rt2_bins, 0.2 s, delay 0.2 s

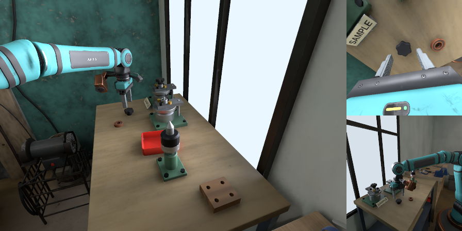R 283 701 51, 0 0 -100, 0 -100 0, 64. Camera 602 -97 437, -9 87 -49, 100 9 -1

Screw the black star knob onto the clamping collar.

0 128 128 128 128 128 128 107
